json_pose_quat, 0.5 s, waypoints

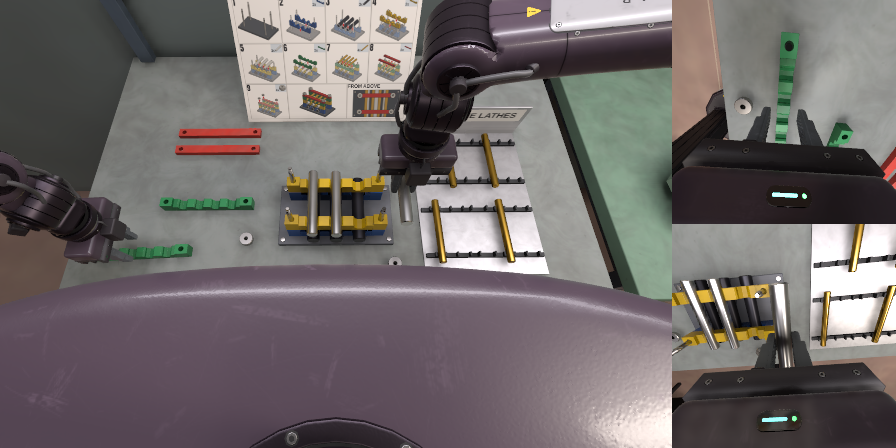R 392 -124 165, 0 0 -100, 1 -100 0, 21. L 311 435 50, 0 0 -100, 100 5 0, 38. Base. Head 0 68. Camera 112 1 671, 37 0 -93, 0 -100 0
{"right": {"position": [0.392, -0.124, 0.165], "rotation": [0.001, 1.000, 0.004, -0.001], "gripper": 0.021}, "left": {"position": [0.311, 0.435, 0.050], "rotation": [0.000, 0.690, 0.724, -0.001], "gripper": 0.038}, "base": [0.000, 0.000, 0.000], "head": [-0.001, 1.185]}

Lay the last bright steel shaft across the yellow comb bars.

{"right": {"position": [0.408, -0.050, 0.126], "rotation": [0.000, 1.000, 0.004, 0.000], "gripper": 0.000}, "left": {"position": [0.311, 0.435, 0.049], "rotation": [-0.001, 0.690, 0.724, -0.001]}}
